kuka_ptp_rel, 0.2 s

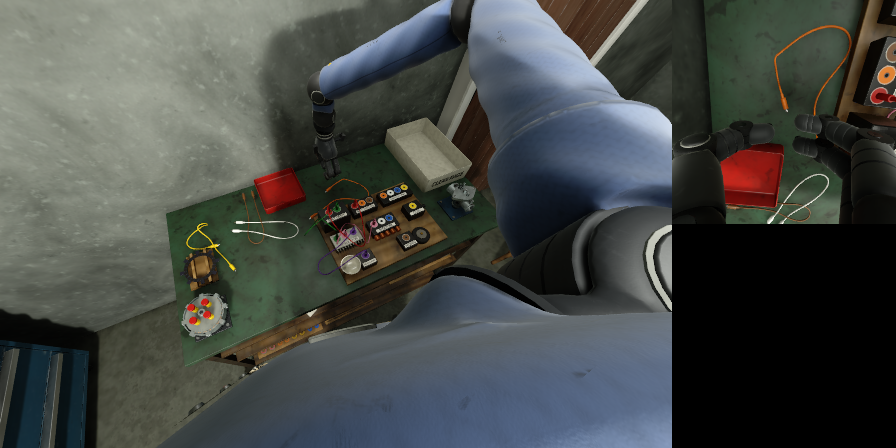R joints 93 34 -127 86 -55 5 -43, 825 -297 949, 0 0 -100, -100 -9 0, 22, tips 0 -23 158, 15 21 160, -15 22 160. Torso joints 944. Base. Head -24 58. Camera 122 -34 1744, 48 -21 -85, -40 -92 0

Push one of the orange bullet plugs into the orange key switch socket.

PTP_REL {A1 -3.56, A2 -0.34, A3 1.65, A4 -2.52, A5 0.71, A6 -0.88, A7 -9.01}
GRIP(21.8)
SET_torso({t1 -1.3})
